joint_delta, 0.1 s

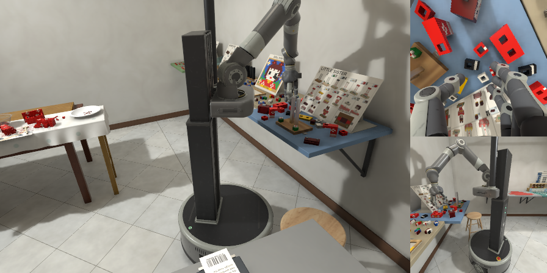R joints -23 40 40 108 -58 59 -8, 388 392 877, 8 -11 -99, 19 98 -9, 59, tips 0 -43 176, 30 35 189, 0 40 178, -30 34 188. Torso joints 745. Base. Camera 182 -1232 1427, -19 87 -45, 98 18 -7

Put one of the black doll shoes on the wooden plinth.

R486517499470493514469501t500500500i500485498m500501500r500485497 B500500500
